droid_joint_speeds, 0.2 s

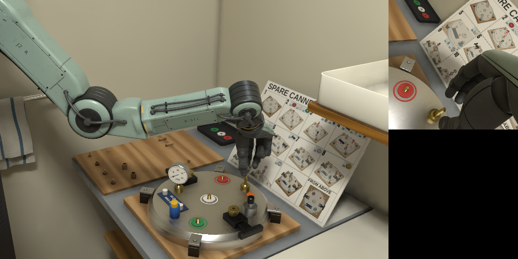R joints 84 33 71 33 -87 -62, 268 -610 134, 0 0 -100, 95 -31 0, 32, tips 20 31 148, 30 82 150, 8 83 149, -13 49 79. Torso joints 725. Base. Camera -766 -605 696, 90 13 -41, 15 -99 3

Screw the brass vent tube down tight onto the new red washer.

[-0.01, -0.02, -0.10, 0.01, 0.09, -0.08, 0.73, 0.000, 0.007, 0.003, 0.000, -0.006, 0.001, 0.000, -0.006, 0.001, 0.000, 0.000, 0.001, 0.000, 0.000, 0.000, 0.00]
